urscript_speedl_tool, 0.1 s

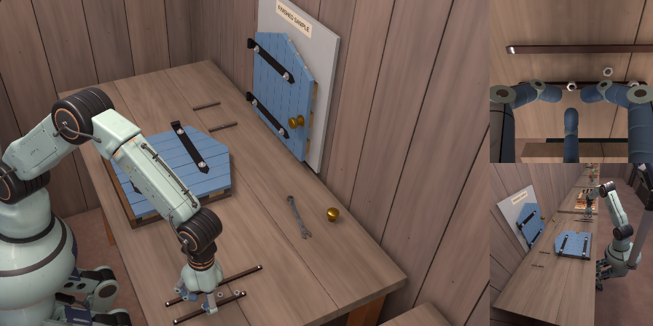R -82 1029 691, 0 100 0, 100 0 -7, 25, tips 0 -21 132, 17 10 132, -18 10 133. Base. Camera 1070, 1 65 76, 100 -2 0

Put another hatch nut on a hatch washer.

speedl(in_tool([-0.001, 0.005, 0.065, 0.00, 0.04, 0.07]), a=5)
rq_move(211)
set_thumb([0.000, 0.000, 0.000])
set_index([0.000, 0.000, 0.000])
set_middle([0.000, 0.000, 0.000])
set_base([0.000, 0.000, 0.00])
